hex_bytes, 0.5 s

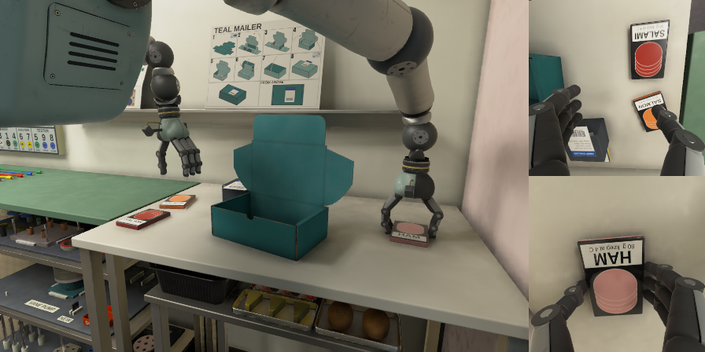R 366 298 741, 0 100 0, -89 0 46, 80, tips 0 -52 145, 23 46 147, 0 46 147, -23 46 147. L -252 173 880, 9 99 -5, -83 11 55, 103, tips 0 61 145, 23 -60 147, 0 -60 147, -23 -60 147. Base. Camera 315, 0 21 98, 100 0 0

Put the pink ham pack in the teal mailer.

80A8046B38008008007F78008357FF8007D47FF8007C18008007D78008008008008008008002C1800800800800800800800800800800800800800800800
